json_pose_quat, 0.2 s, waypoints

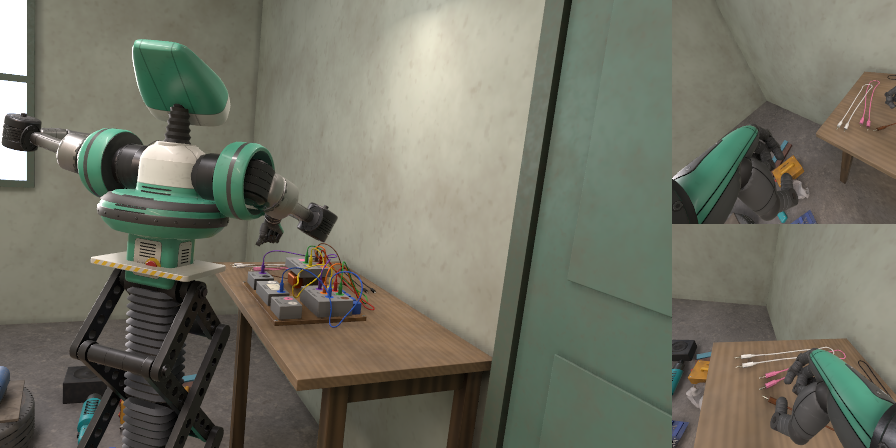R 598 23 116, -6 34 -94, 99 13 -1, 10, tips 17 29 106, 17 65 108, 7 43 74, -10 40 66, -21 39 59. L 433 345 272, 7 -29 -95, -97 -25 0, 10, tips 18 -29 106, 17 -65 108, 7 -43 74, -10 -40 66, -21 -39 59. Base. Camera -1185 -842 545, 94 30 -16, 32 -94 9
{"right": {"position": [0.598, 0.023, 0.116], "rotation": [0.135, -0.650, -0.740, -0.111], "gripper": 0.010, "thumb": [0.017, 0.029, 0.106], "index": [0.017, 0.065, 0.108], "middle": [0.007, 0.043, 0.074], "ring": [-0.010, 0.040, 0.066], "little": [-0.021, 0.039, 0.059]}, "left": {"position": [0.433, 0.345, 0.272], "rotation": [0.094, 0.781, -0.605, 0.121], "gripper": 0.010, "thumb": [0.018, -0.029, 0.106], "index": [0.017, -0.065, 0.108], "middle": [0.007, -0.043, 0.074], "ring": [-0.010, -0.040, 0.066], "little": [-0.021, -0.039, 0.059]}, "base": [0.000, 0.000, 0.000]}

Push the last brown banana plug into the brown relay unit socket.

{"right": {"position": [0.615, 0.016, 0.055], "rotation": [0.134, -0.650, -0.739, -0.113], "little": [-0.022, 0.039, 0.059]}, "left": {"position": [0.432, 0.345, 0.272], "gripper": 0.011, "index": [0.018, -0.065, 0.108]}}
